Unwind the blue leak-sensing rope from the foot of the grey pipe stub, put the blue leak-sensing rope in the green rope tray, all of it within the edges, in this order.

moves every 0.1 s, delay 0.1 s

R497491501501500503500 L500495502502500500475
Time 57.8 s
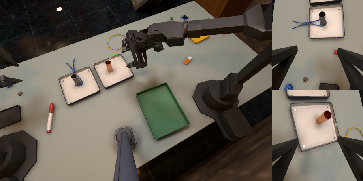C564 R489627351448584514486475596066 L392611323542584535547513413066

L501495503503499498500
L502496505504498496500
R498491501 L505498508506495492500
L507500512508492488500
L509502515510490485500
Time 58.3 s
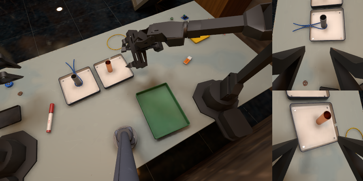C564 R489627351448584514486475596066 L393611324544581538549514414041

L509502518512488483500
L509503520512486482500
L508503521511484482500
L509504522510483483500
L511506523508482483500
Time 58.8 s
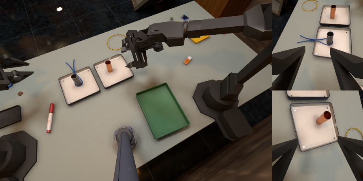C564 R489627351448584514486475596066 L397614330553565555564512424041

L514510524506482485500
L515512525504480486500
L515514526501478489500
L515516527498477491500
L514519527494477494500
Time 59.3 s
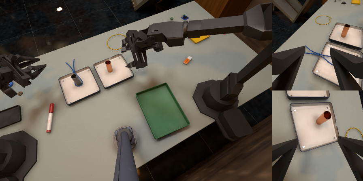C564 R489627351448584514486475596066 L402619341546549574584502446041

L513520527492477496500
L512515528491478498500
L511512527490479500500
L511511525488480500500
L511512522486480500500
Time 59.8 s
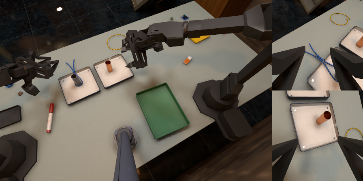C564 R489627351448584514486475596066 L407629350523559577596496473041

L512512520485480498500
L513512519485481498500
L513511518485483498500
L512511517485484497500
L511516515487487497500
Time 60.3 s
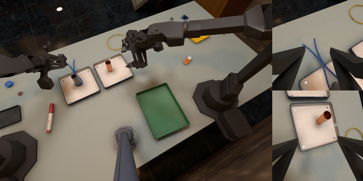C564 R489627351448584514486475596066 L410637357504576565600494501041

L509523513490490497500
L508525510
L507523507498497498500
L506514506
hold
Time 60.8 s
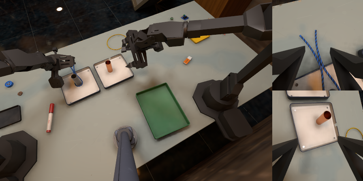C564 R489627351448584514486475596066 L412649359498584555599493514041

hold
L504496503502501499500
hold
hold
L502499503501500499500
L501505505500499500500
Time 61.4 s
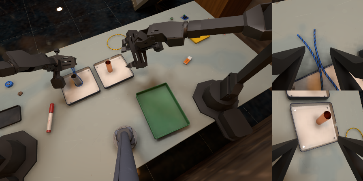C564 R489627351448584514486475596066 L412650360499583555599492513041

L500513507499497501500
L499521510498495502500
L500522512498495502500
L501521511
L502515508
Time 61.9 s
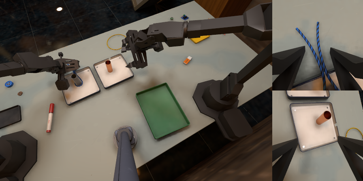C564 R489627351448584514486475596066 L411659361494586551598496519041

L503509507
L504502506
L503499505
L503499504
hold
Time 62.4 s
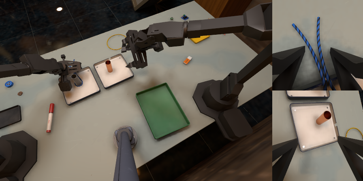C564 R489627351448584514486475596066 L411663362493586551598496520042

L503499504501500499460
hold
hold
hold
hold
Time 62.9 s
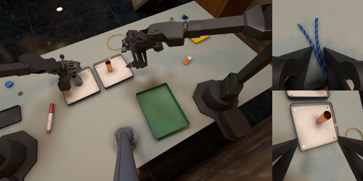C564 R489627351448584514486475596066 L409663362491586550598497522014

L512499503502503498500
hold
L511496502
L512491500
L515480497502502498500
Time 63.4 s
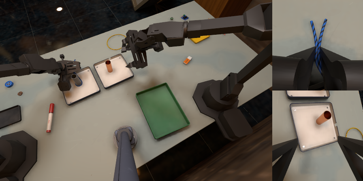C564 R489627351448584514486475596066 L409663362491586551598497521007

L519467494
L523449492
L523433494
L521422496505500497500
L519416496
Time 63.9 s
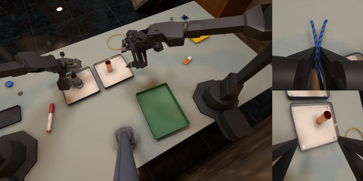C564 R489627351448584514486475596066 L415653358492587549598499519007

L517414493
L514412490504500496500
L512419490
L511430491504501496500
L509448495
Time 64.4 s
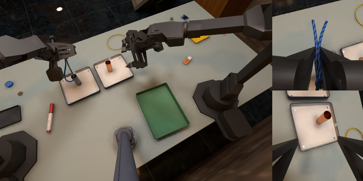C564 R489627351448584514486475596066 L419626353492586550598497519007

L506464498
hold
hold
hold
hold
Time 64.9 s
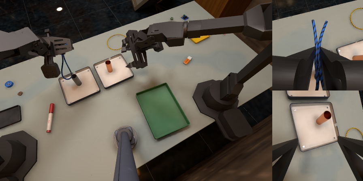C564 R489627351448584514486475596066 L420620352493586550598497519007

R494488502499498500490 L508481502504502497500
R490484503498496498500 L513480502504504497500
R482478506495492496500 L523479501505508497500
R477474509492489495500 L532480501505511497500
R474470511489485496500 L540481499505514497500
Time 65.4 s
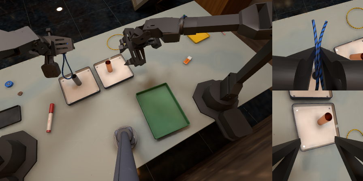C564 R488625351451586510480478596056 L422619352495586551599496516007

R474469511488483497500 L544484497504516497500
R476469510488481499500 L546486496504517498500
R478470508489481501500 L547486496504517498500
R479471506490480503500 L548486496505517498500
R480472506490480504500 L549487495504518497500
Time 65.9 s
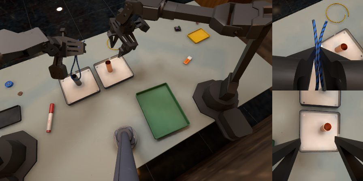C564 R479618354458589485456495590056 L437616350506585553600496495007

R481472506491479506500 L550487495504518497500
R482472507492479507500 L550486495504517497500
R483473507494479509500 L548487496505516497500
R485474506495480510500 L544488497505515498500
R488477505497483510500 L535489499504512498500
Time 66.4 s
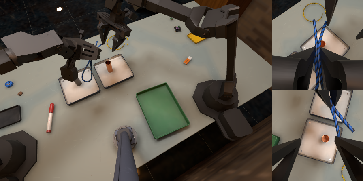C564 R471610356462584460430503571056 L457616347520583552595496470007

R492480504498487508500 L525489500503508498500
L517489501503505497500
hold
R499488501501499504500
hold
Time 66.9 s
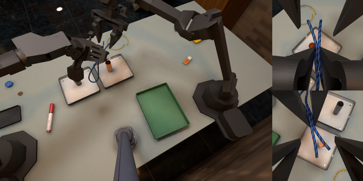C564 R469608357464580452421501561056 L463616347525582551593496462007

hold
hold
R500489501
hold
hold
